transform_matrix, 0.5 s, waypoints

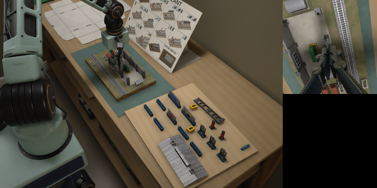R 431 304 75, -1 0 -100, -100 1 1, 2. Base. Camera 22 -524 871, 37 58 -73, 83 -55 -2
matrix: -0.014 -1.000 -0.006 0.431 -1.000 0.014 -0.001 0.304 0.001 0.006 -1.000 0.075; gripper: 0.002
base: 0.000 0.000 0.000

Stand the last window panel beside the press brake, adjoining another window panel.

matrix: -0.014 -1.000 -0.007 0.431 -1.000 0.014 -0.003 0.304 0.003 0.007 -1.000 0.072; gripper: 0.012
